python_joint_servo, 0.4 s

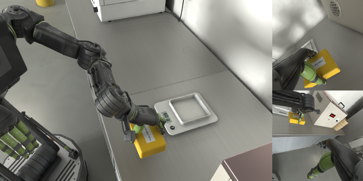R joints 108 49 -78 138 -100 97 -93, 366 -142 240, 0 0 -100, 100 0 0, 96, tips 15 -12 123, 21 106 124, 4 106 125, -13 107 122, -28 104 102. L joints 74 6 -63 62 25 -103 85, 638 95 101, 0 1 -100, -70 -71 -1, 88, tips 15 4 125, 21 -102 125, 4 -96 126, -13 -97 122, -28 -105 102. Torso joints 372. Camera 779 -290 737, -30 63 -72, 90 43 0
right.servo_j([1.893, 0.849, -1.369, 2.404, -1.748, 1.697, -1.621])
right.gripper.move(0.096)
right.move_thumb(0.015, -0.012, 0.123)
right.move_index(0.021, 0.106, 0.124)
right.move_middle(0.004, 0.106, 0.125)
right.move_ring(-0.013, 0.107, 0.122)
right.move_little(-0.028, 0.104, 0.102)
left.servo_j([1.299, 0.107, -1.103, 1.076, 0.442, -1.800, 1.485])
left.gripper.move(0.088)
left.move_thumb(0.015, 0.004, 0.125)
left.move_index(0.021, -0.102, 0.125)
left.move_middle(0.004, -0.096, 0.126)
left.move_ring(-0.013, -0.097, 0.122)
left.move_little(-0.028, -0.105, 0.102)
torso.move(0.372)

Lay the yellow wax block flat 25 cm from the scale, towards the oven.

right.servo_j([1.892, 0.851, -1.370, 2.405, -1.749, 1.697, -1.621])
left.servo_j([1.242, 0.391, -1.051, 1.369, 0.502, -1.847, 1.426])
left.gripper.move(0.073)
left.move_thumb(0.016, -0.028, 0.126)
left.move_index(0.020, -0.085, 0.128)
left.move_middle(0.005, -0.082, 0.125)
left.move_ring(-0.012, -0.092, 0.122)
left.move_little(-0.028, -0.105, 0.101)
